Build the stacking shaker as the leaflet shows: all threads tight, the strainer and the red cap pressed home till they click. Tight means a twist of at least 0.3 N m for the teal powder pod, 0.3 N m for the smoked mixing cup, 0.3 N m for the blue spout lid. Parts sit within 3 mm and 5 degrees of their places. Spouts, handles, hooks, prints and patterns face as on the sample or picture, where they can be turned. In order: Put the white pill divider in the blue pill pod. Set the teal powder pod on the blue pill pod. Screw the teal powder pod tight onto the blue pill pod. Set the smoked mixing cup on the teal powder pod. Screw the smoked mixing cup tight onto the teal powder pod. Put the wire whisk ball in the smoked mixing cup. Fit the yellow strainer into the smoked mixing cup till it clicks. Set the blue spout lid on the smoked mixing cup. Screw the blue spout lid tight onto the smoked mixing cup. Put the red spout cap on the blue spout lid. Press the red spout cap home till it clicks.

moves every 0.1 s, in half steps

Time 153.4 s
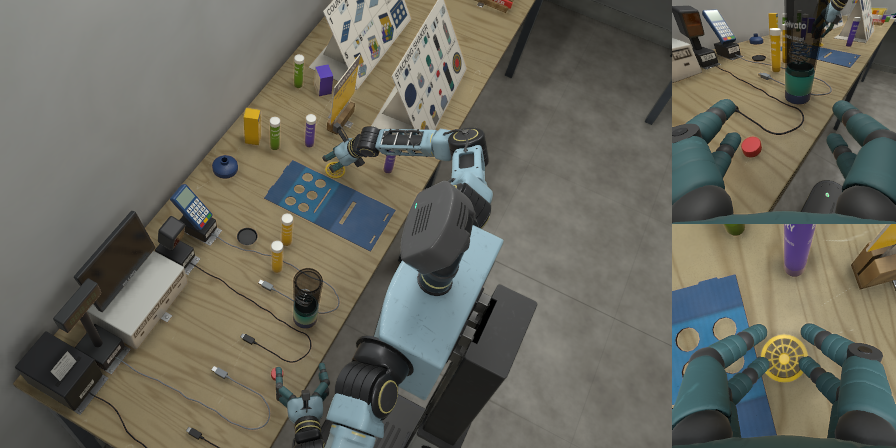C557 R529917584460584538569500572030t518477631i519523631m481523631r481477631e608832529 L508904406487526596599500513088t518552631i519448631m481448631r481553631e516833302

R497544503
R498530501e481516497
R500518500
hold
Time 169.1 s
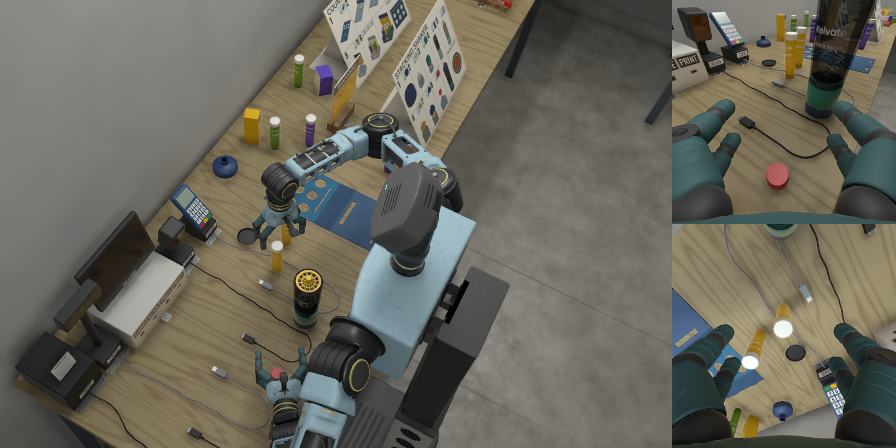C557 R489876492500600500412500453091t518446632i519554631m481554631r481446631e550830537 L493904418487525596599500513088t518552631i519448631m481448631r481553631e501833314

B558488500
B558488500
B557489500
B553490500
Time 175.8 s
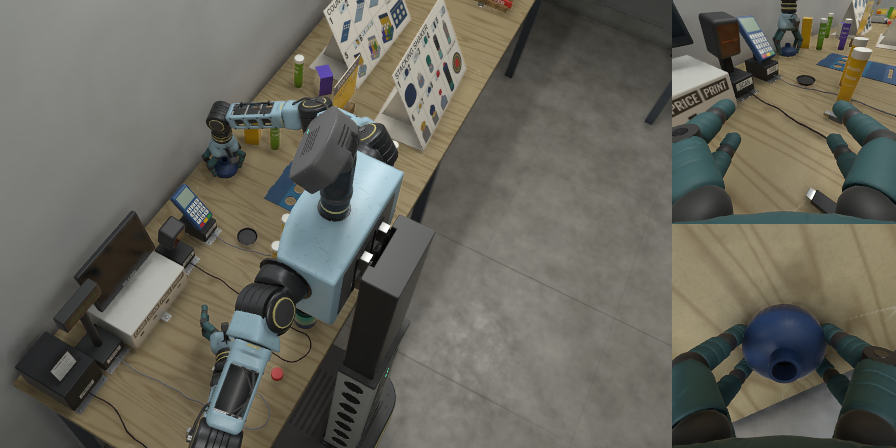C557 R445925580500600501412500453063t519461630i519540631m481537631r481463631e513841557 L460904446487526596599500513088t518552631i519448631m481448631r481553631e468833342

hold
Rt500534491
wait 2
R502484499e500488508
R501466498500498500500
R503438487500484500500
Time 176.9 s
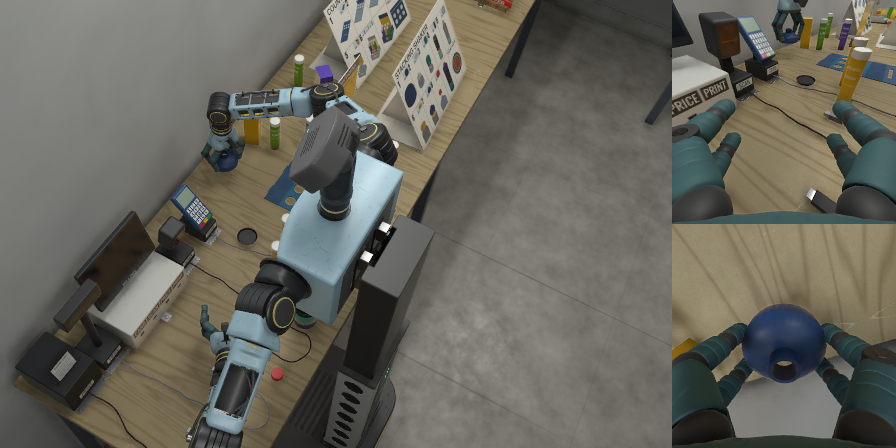C557 R447908574499600501430500429063t520461630i519540631m481537631r481463631e521834565 L460904446487526596599500513088t518552631i519448631m481448631r481553631e468833342

R526364406499374498500
R524372396499370498500e523450525
R521382387499366496500
R515396374499362496500
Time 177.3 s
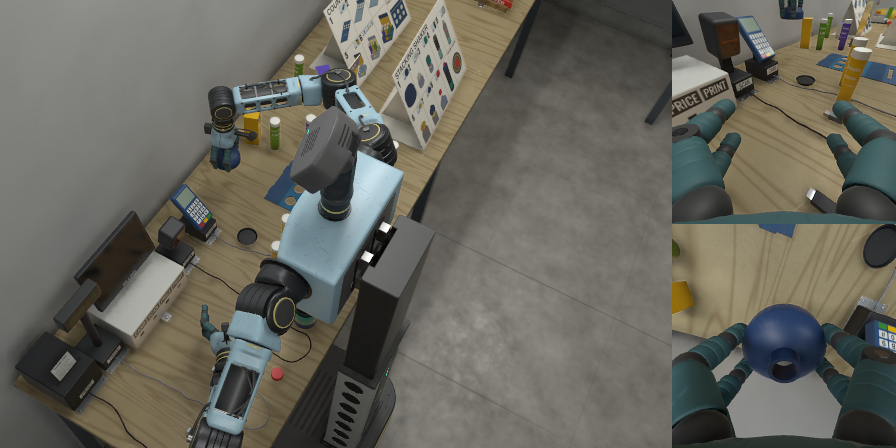C557 R450887559498600501492501400063t520461630i519540631m481537631r481463631e526826570 L460904446487526596599500513088t518552631i519448631m481448631r481553631e468833342

R510408362499360496500
R505416351499358498500
R504422348499358498500
R508430345499362498500e429478476
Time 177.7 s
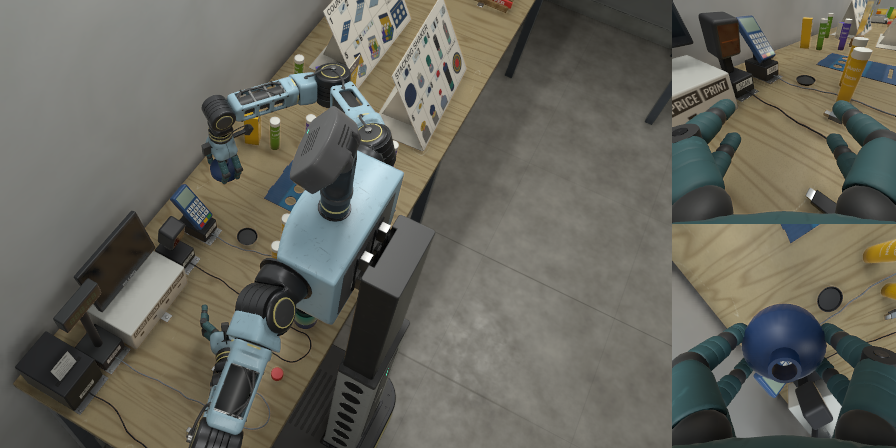C557 R451874536499600501563501423063t520461630i519540631m481537631r481463631e521823569 L460904446487526596599500513088t518552631i519448631m481448631r481553631e468833342

R511438342499370498500
R517448340499382498500
R521458339499392498500i501447477m501448476r501551478
R524468342499404498500i501447477m501448476r501551478
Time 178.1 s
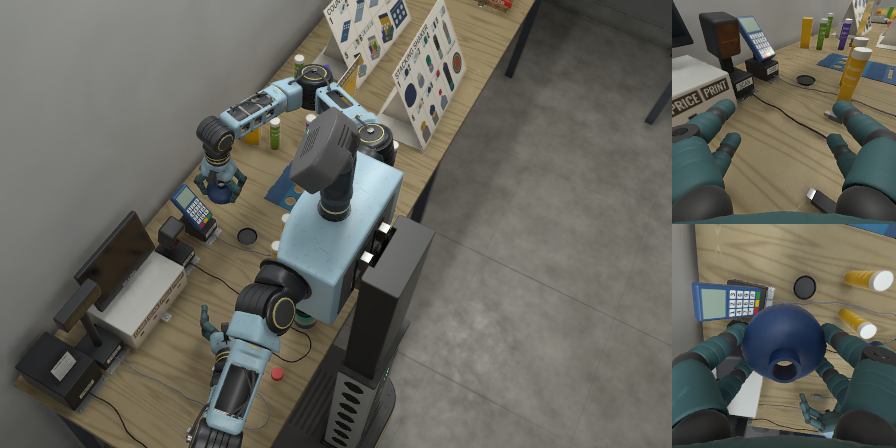C557 R453865511499600501598501480063t520461630i519540631m481537631r481463631e508820563 L460904446487526596599500513088t518552631i519448631m481448631r481553631e468833342

R527474354499414498500t498534491i501447477m501448476r501551478
R522480384498434499500i501447477m501448476r501551478
R519486416498454501500t499534491i502447477m501448476r502551478
R512492453498474501500i502447477m502448476r502551478
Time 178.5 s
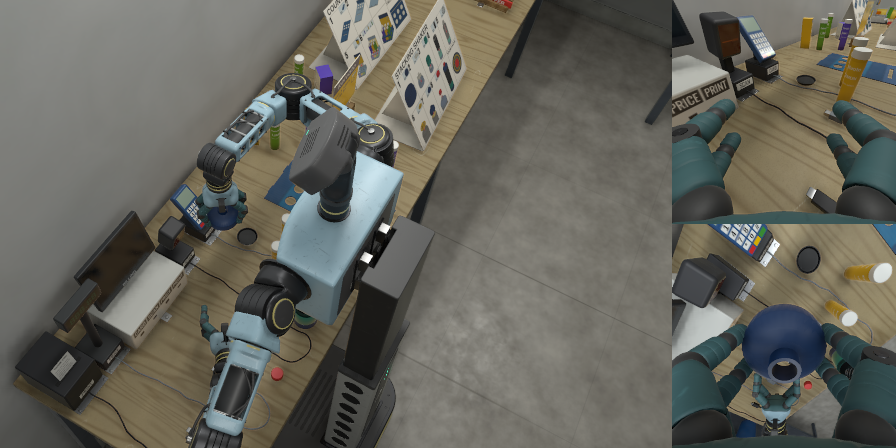C557 R456861491500600501598500520063t519461630i519540631m481537631r481463631e496819554 L460904445487525596599499513088t518552631i519448631m481448631r481553631e468833342

Ri502447477m502448476r502551478
R505498495i502447477m502448476r502551478
Ri502447477m502448476r502551478
Ri502447477m502448476r502551478
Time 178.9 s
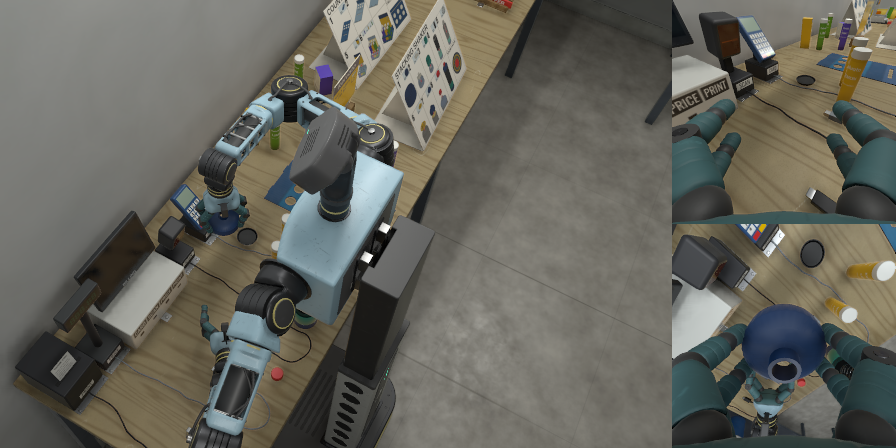C557 R457861488500600501597500526063t519461630i519540631m481537631r481463631e495819553 L460904446487526596599500513088t518552631i519448631m481448631r481553631e468833342

Ri502447477m502448476r502551478
Ri502447477m502448476r502551478 B497501500
Ri502447477m502448476r502551478 B489502500
Ri502447477m502448476r502551478 B477504500
Ri502447477m502448475r502551477 B464506500
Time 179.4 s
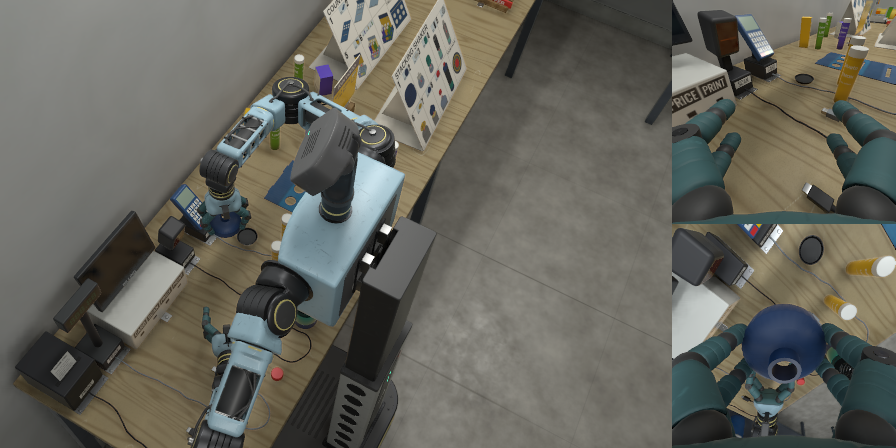C557 R459861486500600500597500526063t519461630i519540631m481537631r481463631e498819550 L462904444487526596599499513088t518552631i519448631m481448631r481553631e471833339

Ri502447477m502448475r502551477 B453508500
Ri502447477m502448476r502551478 B444510500
Ri502447477m502448476r502551478 B438511500
Ri502447477m502448475r502551477 B434512500
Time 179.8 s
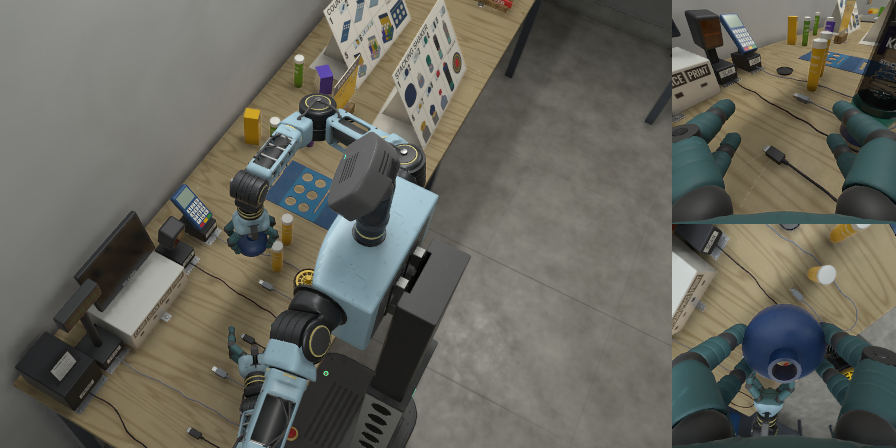C557 R478861472500600501597500526063t519461630i519540631m481537631r481463631e515819536 L481904429487525596599500513088t518552631i519448631m481448631r481553631e488833326

Ri502447477m502448475r502551477 B432512500
Ri502447477m502448475r502551477 B433512500
Ri502447477m502448475r502551477 B437511500
Ri502447477m502448475r502551477 B443510500
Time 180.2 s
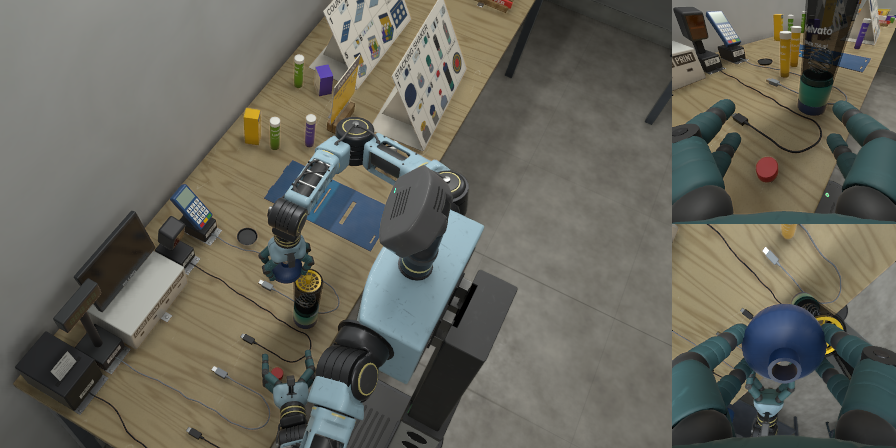C557 R499861454500600501597500526063t519461630i519540631m481537631r481463631e537819519 L502904412487525596599500513088t518552631i519448631m481448631r481553631e510833309

Ri502447477m502448475r502551477 B450508500
Ri502447477m502448475r502551477 B460507500
Ri502447477m502448475r502551477 B472505500
Ri502447477m502448475r502551477 B485503500
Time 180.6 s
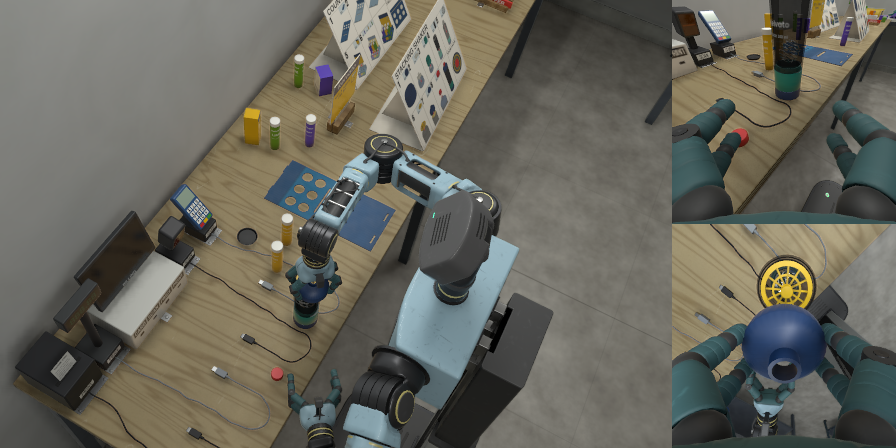C557 R514860443499600501597500526063t519461630i519540631m481537631r481463631e551819509 L516904401487525596599500513088t518552631i519448631m481448631r481553631e523833298

Ri502447477m502448475r503551477
Rt499534491i503447477m502448475r503551477
Ri503447477m503448475r503551477
Ri503447477m503448475r503551477
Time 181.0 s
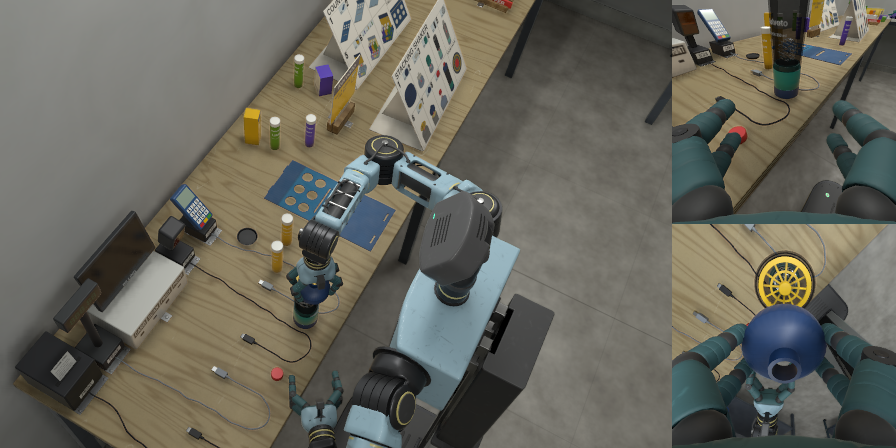C557 R513861444500600501597500526063t519461630i519540631m481537631r481463631e552819508 L516904401487526596599499513088t518552631i519448631m481448631r481553631e524833297

Ri503447477m503448475r503551477
Ri503447477m503448475r503551477
Ri503447477m503448475r503551477
Ri503447477m503448475r503551477
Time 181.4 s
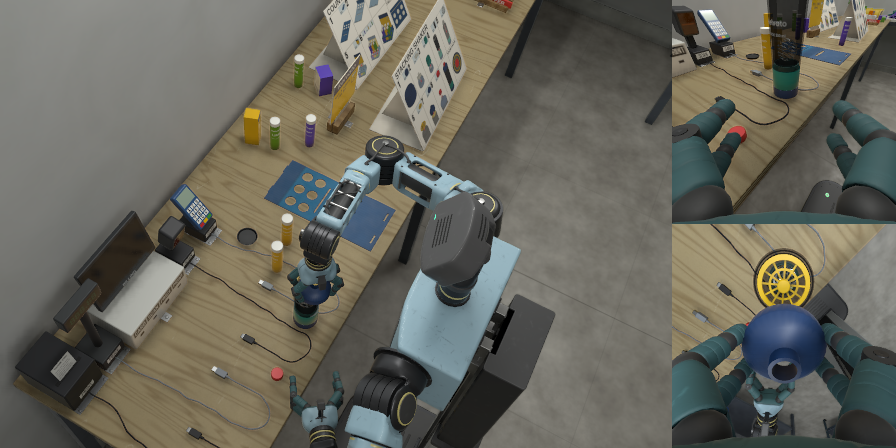C557 R514861443500600501597500526063t519461630i519540631m481537631r481463631e552819508 L517904401487525596599500513088t518552631i519448631m481448631r481553631e524833297

Ri503447477m503448475r503551477
Ri503447477m503448475r503551477
Ri503447477m503448475r503551477
Ri503447477m503448475r503551477
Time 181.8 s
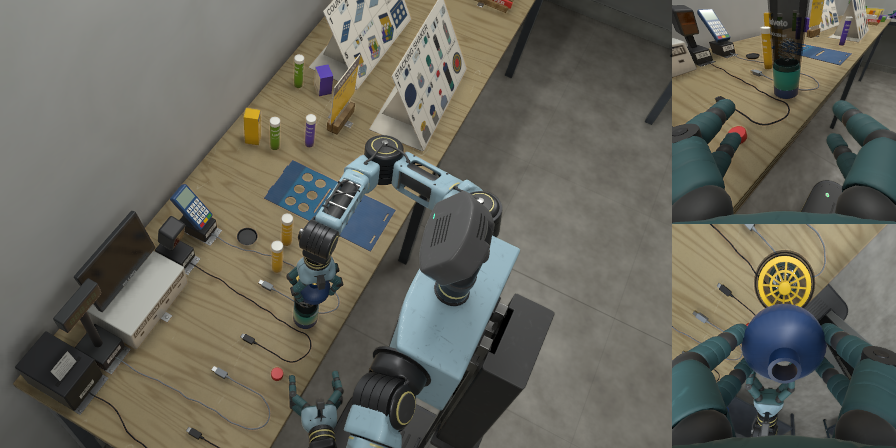C557 R513861443500600501597500526063t519461630i519540631m481537631r481463631e552819508 L516904401487526596599499513088t518552631i519448631m481448631r481553631e524833297

Ri503447477m503448475r503551477
Ri503447477m503448475r503551477e498486501
Ri503447477m503448475r503551477e500460508
Ri503447477m503448475r503551477e501432512
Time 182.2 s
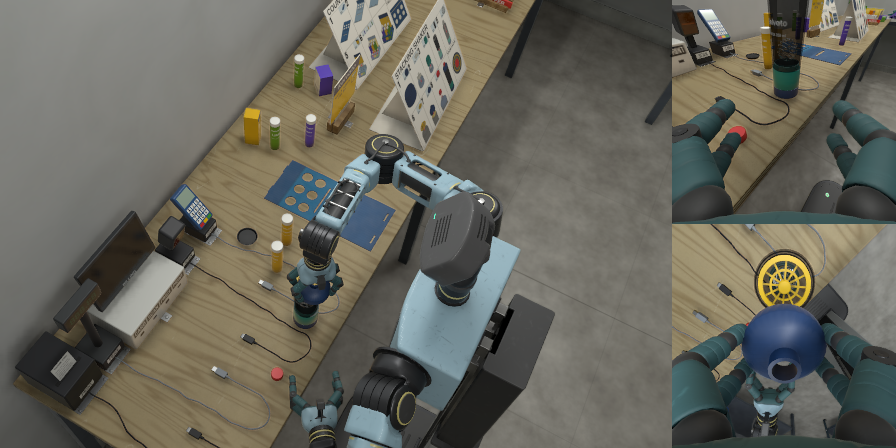C557 R514861443500600501597500526063t519461630i519540631m481537631r481463631e552817508 L516904401487526596599500513088t518552631i519448631m481448631r481553631e524833297

Ri503447477m503448475r503551477e500416508 Le500500500
Ri503447477m503448475r503551477e501416504
Ri503447477m503448475r503551477
Ri503447476m503448475r503551477
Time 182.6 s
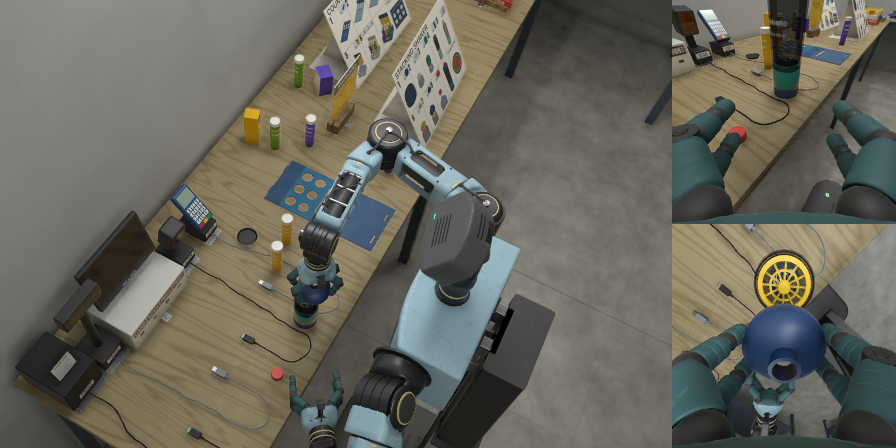C557 R514861443499600501597500526063t519461630i519540631m481537631r481463631e552805509 L517904401487525596599500513088t518552631i519448631m481448631r481553631e524833297

Ri503447476m503448475r503551477
Ri503447477m503448475r503551477
Ri503447477m503448475r503551477
Ri503447477m503448475r503551477
Ri504447477m503448475r504551477 Lt500499500i500501500m500501500r500499500
R504496501i504447477m503448475r504551477 L503500510500498500500
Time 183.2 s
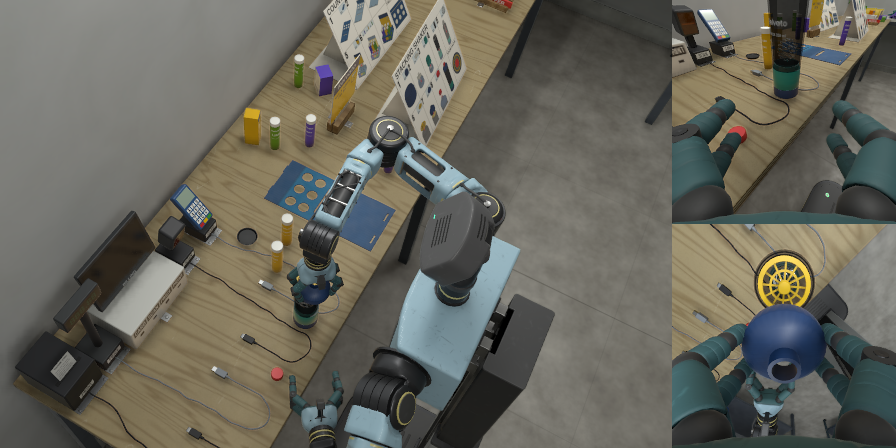C557 R514861443500600501597500526063t519461630i519540631m481537631r481463631e552804509 L516904401487526596599500513088t518552631i519448631m481448631r481552631e524833297

R505494503498500501500i504447477m503448475r504551477 L502500524502496501500
R505494505i504447477m504448475r504551477 L503500555507490502500i500501500m500501500r500499500
Ri504447477m504448475r504551477 L505500586511484503500
Ri504447477m504448475r504551477 L507500616514480505500
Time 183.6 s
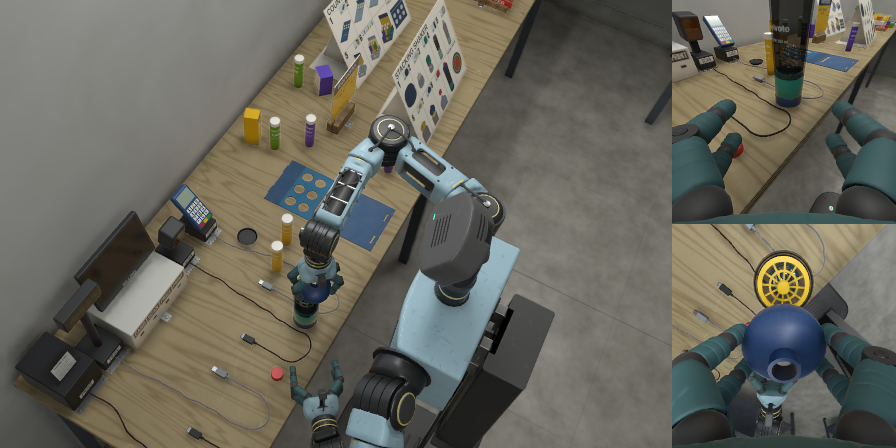C557 R514860444500600500597500526063t519461630i519540631m481537631r481463631e553804510 L516904410482522596598500519087t518551631i519449631m481448631r481552631e529840299

Ri504447477m504448475r504551477 L506500635516476504500
Ri504447477m504448475r504551477 L505500642516476504500
R502498501i504447477m504448475r504551477 L505500640516476504500
Ri504447477m504448475r504551477 L505500617514480505500
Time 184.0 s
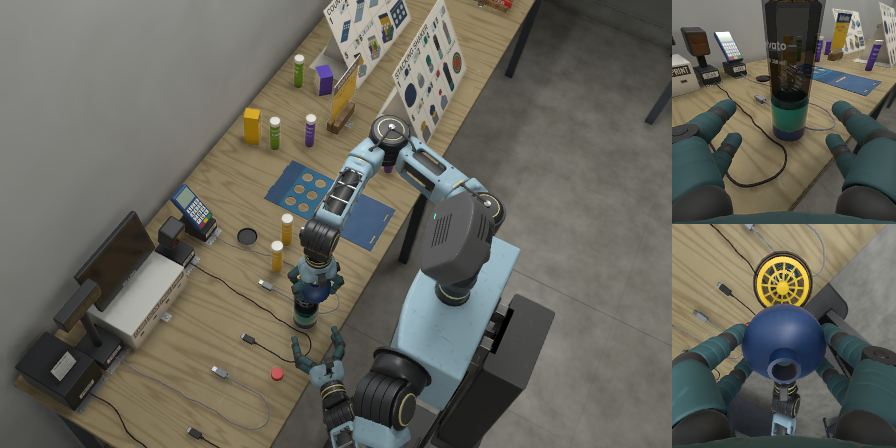C557 R514860444500600500597500526063t519461630i519540631m481537631r481463631e552804510 L516904432469512594595500532087t518551631i519449631m481449631r481551631e544859312

Ri504447477m504448475r504551477 L505500588509484504500
Ri504447477m504448475r504551477 L506500552
Ri504447477m504448475r504551477
Ri504447477m504448475r504551477
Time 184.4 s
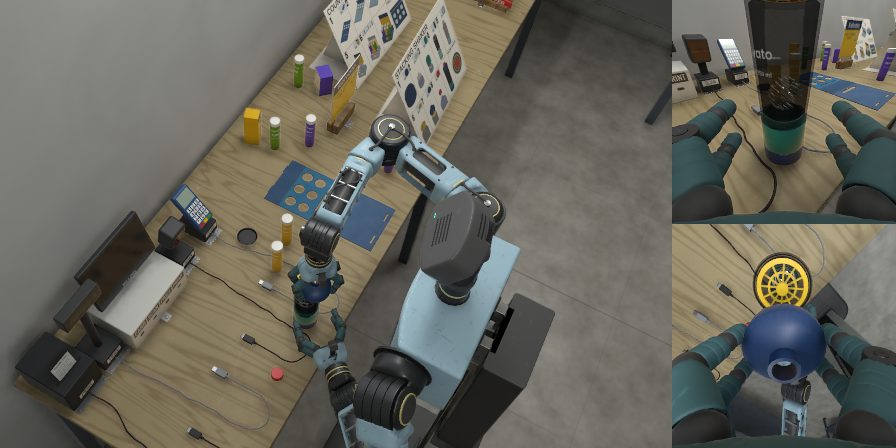C557 R514860444500600500597500526063t519461630i519540631m481537631r481463631e553804510 L517904441463509593593500537087t518551631i519449631m481449631r481551631e551866322

Ri504447477m504448475r504551477
Ri504447477m504448475r504551477
Ri504447477m504448475r504551477
Ri504447477m504448475r504551477
Ri504447477m504448475r504551477
Ri504447477m504448475r504551477
Ri504447477m504448475r504551477 L502498501
Ri504447477m504448475r504551477
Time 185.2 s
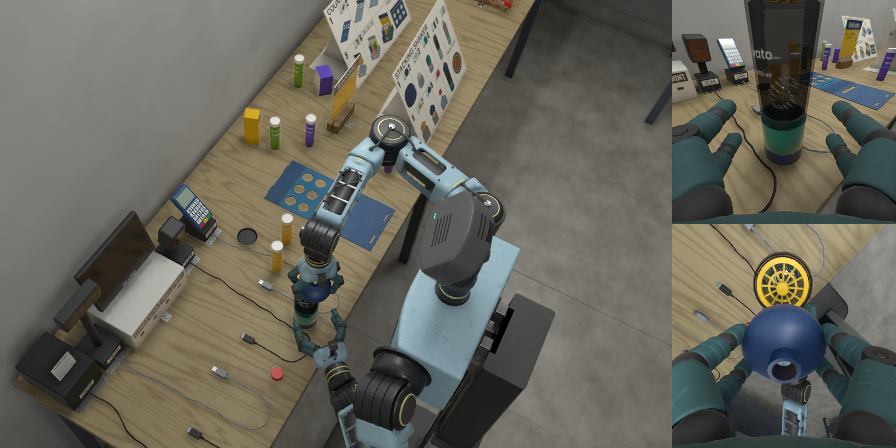C557 R514860444500600500597500526063t519461630i519540631m481537631r481463631e553804510 L517904441463509593593500537087t518551631i519449631m481449631r481551631e552866322

Ri504447477m504448475r504551477
Ri504447477m504448475r504551477 L502500499
Ri504447477m504448475r504551477
Ri505447477m504448475r505551477
Ri505447477m504448475r505551477 L501500502
Ri505447477m504448475r505551477 L495500514
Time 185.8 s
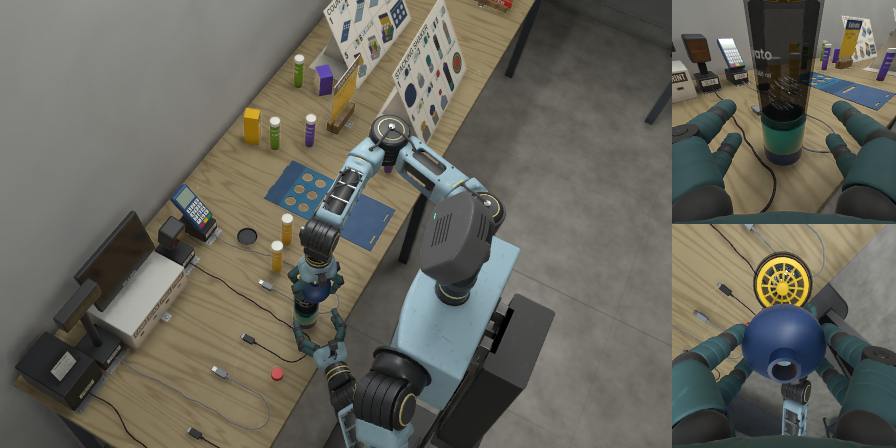C557 R514860444500600500597500526063t519461630i519540631m481537631r481463631e553804510 L517904441463509593593500537087t518551631i519449631m481449631r481551631e552866322

Ri505447477m505448475r505551477 L489502528502498499500
Ri505447477m505448475r505551477 L484504540
Ri505447477m505448475r505551477 L482504546
Ri505447477m505448475r505551477 L482504546
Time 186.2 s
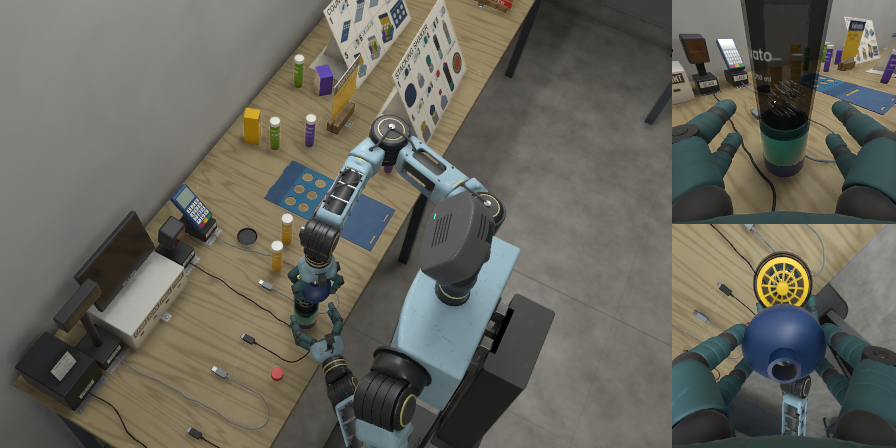C557 R514860444500600500597500526063t519461630i519540631m481537631r481463631e553804510 L514905446463508592593500537087t518551631i519449631m481449631r481551631e551869327

Ri505447477m505448475r505551477 L481504545
Rt498534491i505447477m505448475r505551477 L484502540
Ri505447477m505448475r505551477 L488502532
Ri505447477m505448475r505551477 L494500522
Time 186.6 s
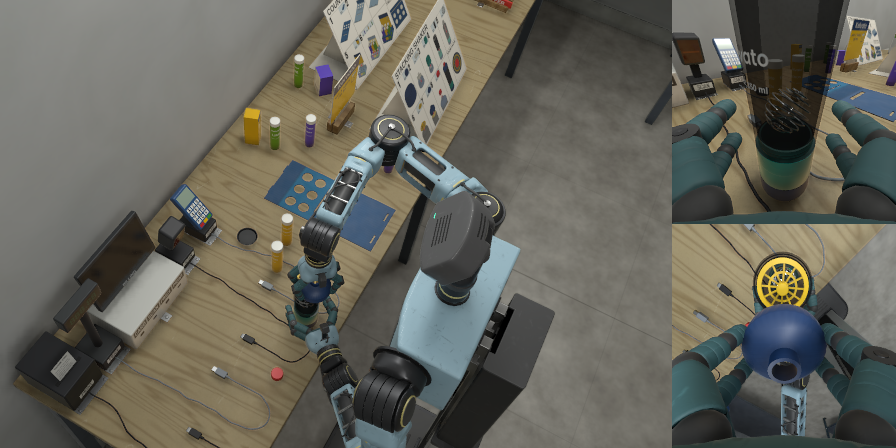C557 R514860444500600500597500526063t518461630i519540631m481537631r481463631e553804510 L511905453463508592593500537087t518551631i519449631m481449631r481551631e550872333

Ri505447477m505448476r505551477
Ri505447477m505448476r505551477
Rt500534492i505447477m505448476r505551477
Ri505447477m505448476r505551477
Ri505447477m505448475r505551477 Lt500496500i500503500m500502500r500497500
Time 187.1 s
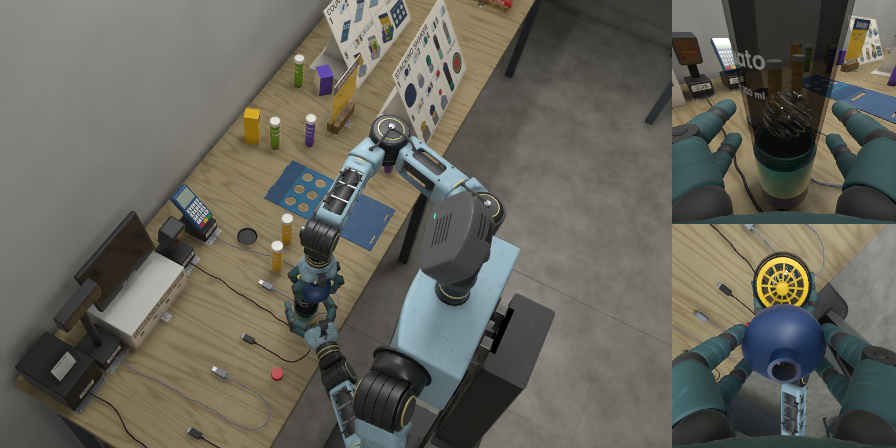C557 R514860444500600500597500526063t519461631i519540631m481537631r481463631e553804510 L511905455463508592593500537086t518551631i519449631m481449631r481551631e550872335

Ri505447477m505448475r505551477 Lt500494500i500506500m500505500r500494500
Ri505447477m505448475r505551477 Lt500494500r500494500
Ri505447477m505448475r505551477 Lt500494500i500506500m500505500r500494500
Ri505447477m505448475r505551477 Lt500494500i500506500m500505500r500494500
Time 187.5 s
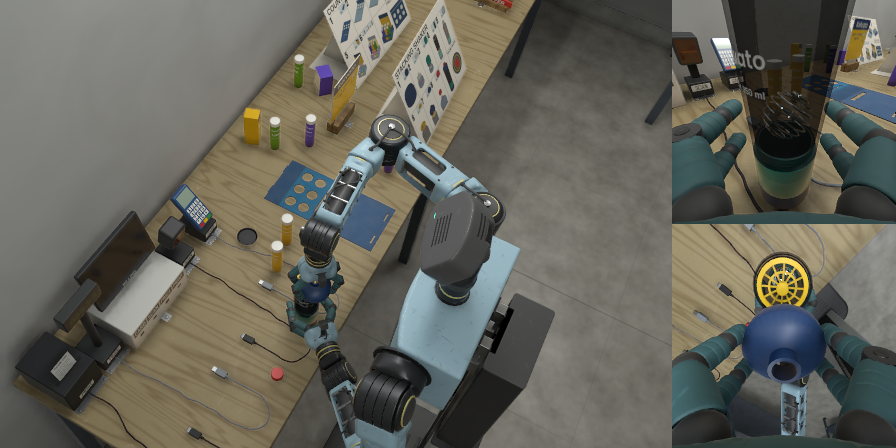C557 R514860444500600500597500526063t519461631i519540631m481537631r481463631e553804510 L511905455463508592593500537072t518543631i519455631m481454631r481545631e550872335

Ri505447477m505448475r505551477 Lt500494500i500505500m500505500r500494500
Ri505447477m505448475r505551477 Lt500494500i500505500m500505500r500494500
Ri505447477m505448475r505551477 Lt500494500i500505500m500505500r500494500
Ri505447477m505448475r505551477 Lt500500501i500501500m500505500r500495500
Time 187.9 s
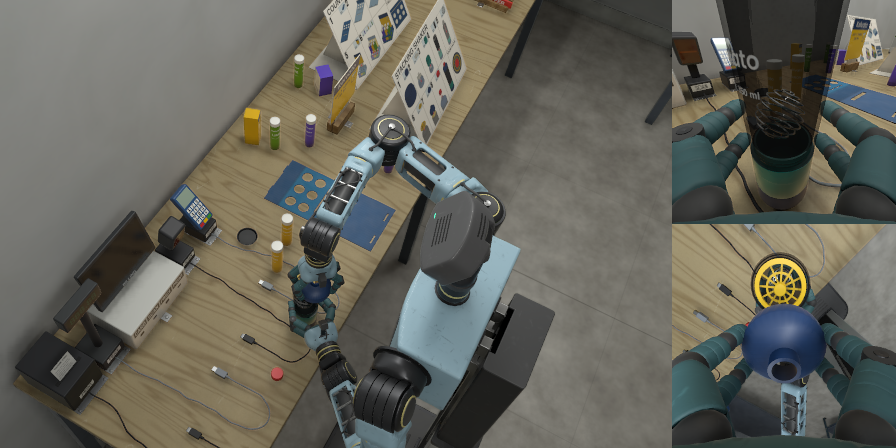C557 R514860444500600500597500526063t519461631i519540631m481537631r481463631e553804510 L511905455463508592593500537064t518539631i519458631m481459631r481539631e550872335

Ri505447477m505448475r505551477 Lt500501500m500501500r500495500
Ri505447477m505448475r505551477 Lt500489499i500516499m500515499r500485499
Ri505447477m505448475r505551477 Lt500474495i500537492m500535492r500465491
Ri505447477m505448475r505551477 Lt500463488i500553479m500552479r500450478
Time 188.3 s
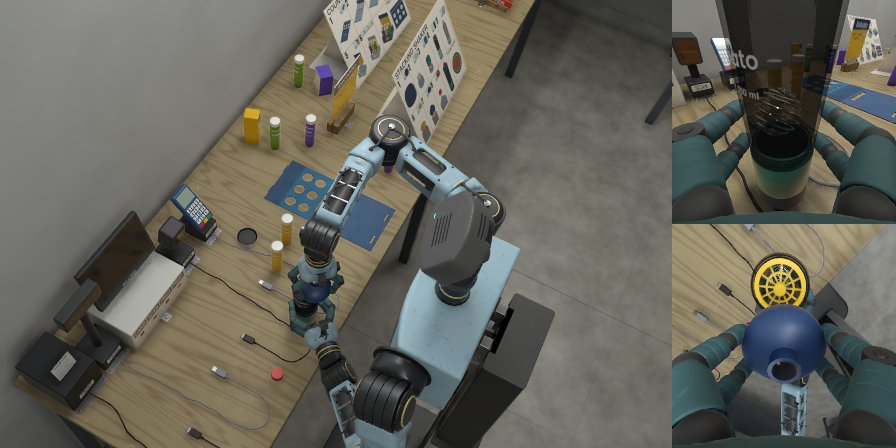C557 R514860444500600500597500526063t519461631i519540631m481537631r481463631e553804510 L511905455463508592593500537061t518537631i519459631m481460631r481536631e550872335

Ri505447477m505448475r505551477 Lt500463487i500555477m500553477r500449476
Ri505447477m505448475r505551477 Lm500553477
Ri505447477m505448475r505551477 Lm500554477
Ri505447477m505448475r505551477
Ri505447477m505448475r505551477
Ri505447477m505448475r505551477
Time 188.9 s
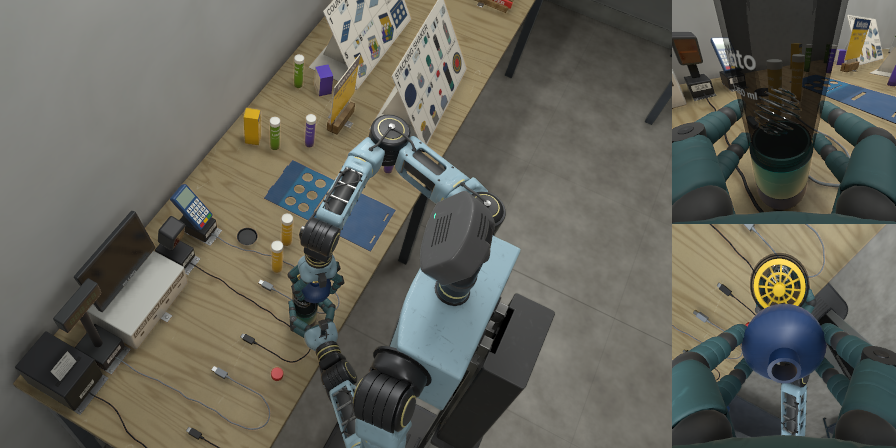C557 R514860444500600500597500526063t519461631i519540631m481537631r481463631e553804510 L511905455463508592593500537060t518536630i519459631m481460631r481535631e550872335

R502500499500498500500i505447477m505448475r505551477
R500500506500492500500i505447477m505448475r505551477
R498502515500482500500i505447477m505448475r506551477
R491506529500464500500i506447477m505448475r506551477
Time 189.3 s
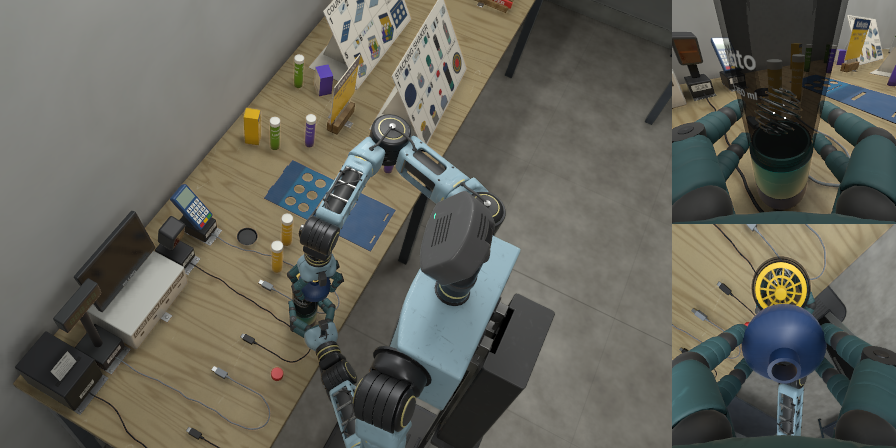C557 R514860445500600500595500531063t519461631i519540631m481537631r481463631e553804510 L511905454463508592593500537060t518536630i519459631m481460631r481535631e550872335

R486510541500450500500i506447477m505448475r506551477e520504519
R485514550500442500500i506447477m505448475r506551477e522500519
R484518548500444500500i506447477m505448475r506551477e522502519
R489526536500458500500i506447477m505448475r506551477e516508514
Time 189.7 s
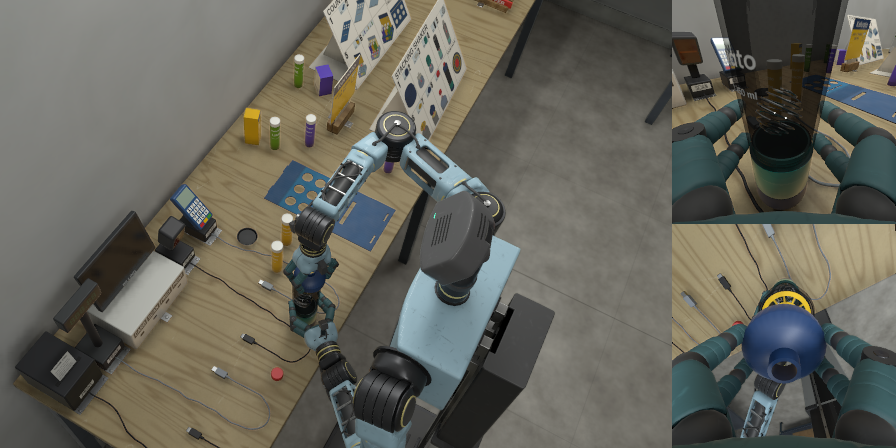C557 R511863453500600499582500558063t519461631i519540631m481537631r481463631e556804513 L511905455463508592593500537060t518536630i519459631m481460631r481535631e550872335

R494532522502474499500i506447477m506448475r506551477e509518510
R498538509i506447477m506448475r506551477e504520505
R501540502501494502500i506447477m506448475r506551477
R502538499i506447477m506448475r506551477
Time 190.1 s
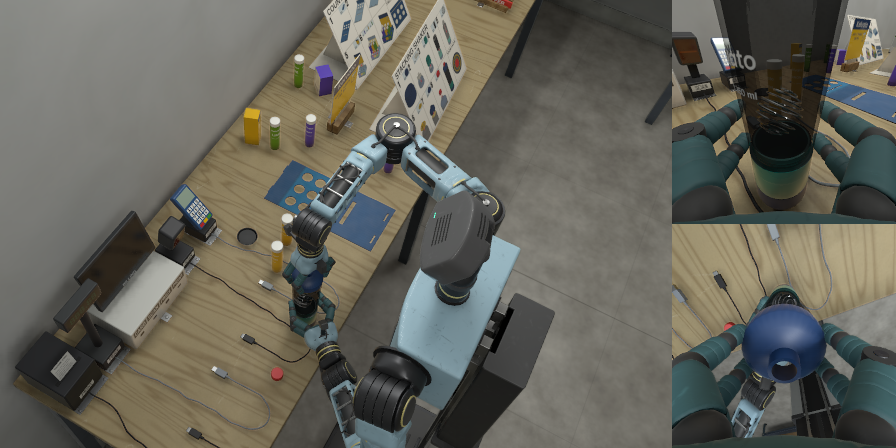C557 R510869455500600500576500564063t519461631i519540631m481537631r481463631e557807514 L511905455463508592593500537060t518536630i519459631m481460631r481535631e550872335

R504532499i506447477m506448475r506551477
R504520499500500500500i506447477m506448475r506551477
Ri506447477m506448475r506551477
Ri506447477m506448475r506551477 Lt500465489
